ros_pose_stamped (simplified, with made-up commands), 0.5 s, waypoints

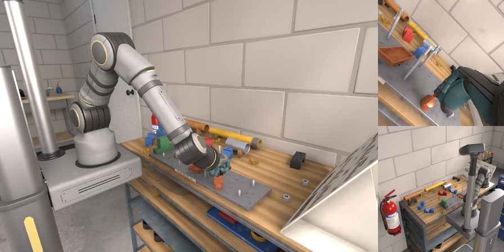R 324 -341 67, 27 8 -96, 96 -1 27, 0, tips 18 37 67, 15 39 104, 5 37 63. Base. Camera -130 -712 411, 63 72 -28, 75 -66 -4
pose: {position: {x: 0.3245, y: -0.3414, z: 0.0668}, orientation: {x: 0.698, y: 0.702, z: 0.123, w: 0.069}}
gripper: {position: 0.0000}
thumb: {thumb_x: 0.0181, thumb_y: 0.0370, thumb_z: 0.0674}
index: {index_x: 0.0147, index_y: 0.0393, index_z: 0.1043}
middle: {middle_x: 0.0048, middle_y: 0.0370, middle_z: 0.0627}
base: {forward: 0.0000, left: 0.0000, turn_left: 0.000}

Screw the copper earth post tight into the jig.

pose: {position: {x: 0.3271, y: -0.3357, z: 0.0939}, orientation: {x: 0.700, y: 0.700, z: 0.121, w: 0.067}}
thumb: {thumb_x: 0.0186, thumb_y: 0.0377, thumb_z: 0.0681}
index: {index_x: 0.0141, index_y: 0.0408, index_z: 0.1051}
middle: {middle_x: 0.0048, middle_y: 0.0370, middle_z: 0.0626}
base: {forward: 0.0000, left: -0.0003, turn_left: 0.000}
